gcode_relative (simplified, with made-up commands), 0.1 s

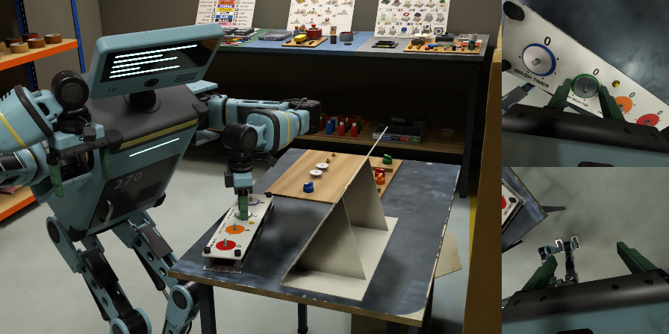R 337 -317 264, 0 -1 -100, 0 -100 1, 109. L 415 98 57, 0 0 -100, 74 -67 0, 51. Base. Camera 1451 -956 776, -64 67 -37, 74 68 -4

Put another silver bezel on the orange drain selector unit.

T2 G91 G1 X0.0 Y2.2 Z9.0 A0.0 B0.0 C0.0 S55.6
